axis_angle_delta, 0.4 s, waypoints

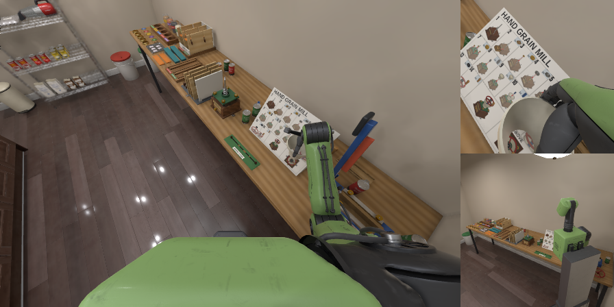R 522 -311 239, 1 -3 -100, 85 -52 2, 96, tips 15 -20 119, 21 111 121, 4 110 123, -12 107 122. Base. Head 0 58. Camera 119 -1 802, 53 0 -85, 0 -100 0

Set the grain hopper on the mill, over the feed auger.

position: 3.3 -0.6 9.0; rotation: 0.22 0.03 -0.97 3.9; thumb: -0.2 0.7 0.2; index: 0.0 -1.0 0.3; middle: 0.0 -0.6 0.1; ring: 0.0 -0.2 0.1
base: 0.0 0.0 0.0
